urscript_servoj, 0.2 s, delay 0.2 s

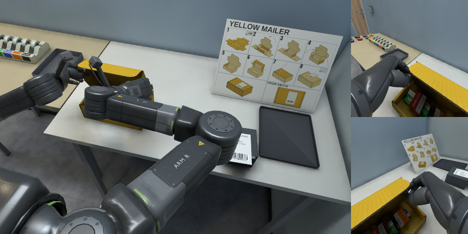R joints 83 31 -89 120 19 -105 151, 533 -97 165, 66 29 -70, 51 -85 13, 0, tips 20 43 123, 20 60 126, 4 52 123, -12 50 120, -27 55 109. L joints 54 25 -56 121 -3 -106 120, 536 100 167, 65 -32 -69, -55 -83 -13, 0, tips 18 -42 124, 17 -59 127, 4 -52 124, -12 -50 120, -27 -51 109. Torso joints 254. Base. Camera -1 -347 712, 62 14 -77, 25 -97 3
servoj([1.4565, 0.5390, -1.5562, 2.0905, 0.3334, -1.8384, 2.6414]) # right
rq_move(255) # right
set_thumb([0.020, 0.043, 0.123]) # right
set_index([0.020, 0.060, 0.126]) # right
set_middle([0.004, 0.052, 0.123]) # right
set_ring([-0.012, 0.050, 0.120]) # right
set_little([-0.027, 0.055, 0.109]) # right
servoj([0.9417, 0.4312, -0.9792, 2.1031, -0.0557, -1.8456, 2.0948]) # left
rq_move(255) # left
set_thumb([0.018, -0.042, 0.124]) # left
set_index([0.017, -0.059, 0.127]) # left
set_middle([0.004, -0.052, 0.124]) # left
set_ring([-0.012, -0.050, 0.120]) # left
set_little([-0.027, -0.051, 0.109]) # left
set_torso([0.254])
set_base([0.000, 0.000, 0.0000])

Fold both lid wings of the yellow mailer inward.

servoj([1.3098, 0.5315, -1.7023, 2.1503, -0.0342, -1.8926, 2.7727]) # right
set_thumb([0.016, 0.057, 0.116]) # right
set_index([0.020, 0.044, 0.120]) # right
set_ring([-0.012, 0.051, 0.121]) # right
servoj([0.7816, 0.5105, -1.1327, 2.1701, -0.3687, -1.7107, 2.2671]) # left
set_thumb([0.015, -0.062, 0.115]) # left
set_index([0.019, -0.039, 0.119]) # left
set_middle([0.004, -0.051, 0.123]) # left
set_ring([-0.012, -0.049, 0.120]) # left
set_little([-0.027, -0.050, 0.109]) # left
set_base([0.000, 0.000, 0.0001])
